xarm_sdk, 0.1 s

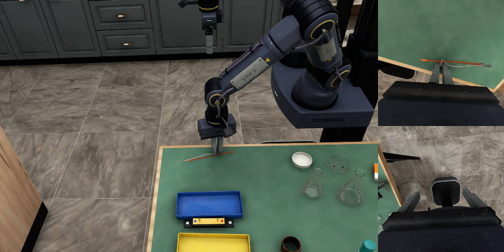R 442 51 223, 0 0 -100, 0 -100 0, 110. L 428 383 12, 0 1 -100, 97 24 0, 7. Camera 459 1159 790, 5 -75 -66, -100 -2 -5
right.set_servo_cartesian([442.5, 51.2, 223.0, 179.9, 0.1, 0.0])
right.set_gripper_position(850)
left.set_servo_cartesian([427.8, 382.9, 12.1, -179.9, -0.4, 103.7])
left.set_gripper_position(57)

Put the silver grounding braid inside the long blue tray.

right.set_servo_cartesian([442.4, 51.3, 222.9, 180.0, 0.1, 0.0])
left.set_gripper_position(0)
